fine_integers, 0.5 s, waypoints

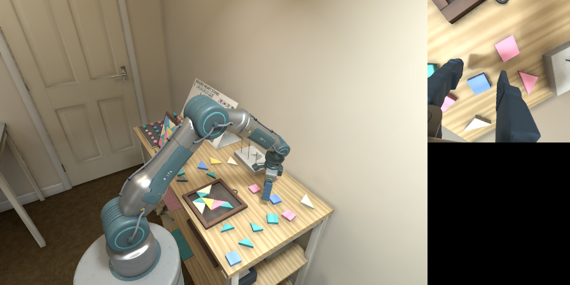R 608 -228 53, 13 11 -99, 93 32 16, 66. Base. Camera -205 -511 840, 68 49 -55, 58 -82 -1
60781,-22824,5329,17912,25221,2568,6564,0,0,0

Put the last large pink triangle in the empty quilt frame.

72320,-17942,4228,17895,24425,2081,6564,-2,-4,0
